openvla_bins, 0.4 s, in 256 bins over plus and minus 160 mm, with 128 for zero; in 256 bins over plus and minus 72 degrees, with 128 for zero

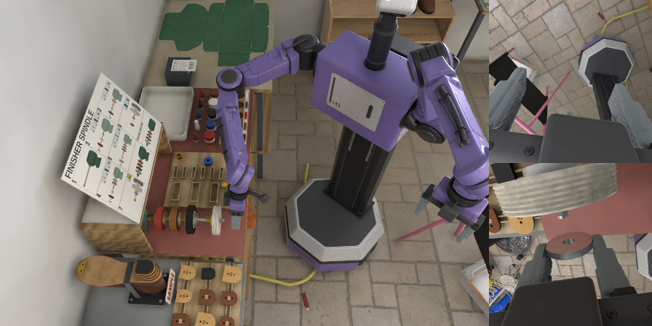R -29 194 1385, -7 76 65, 7 -64 76, 47. L 451 135 929, 4 57 82, -73 -55 42, 94. Camera 1347, -4 -57 -82

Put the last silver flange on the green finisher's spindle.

104 127 129 128 124 131 96 128 128 128 128 128 128 255
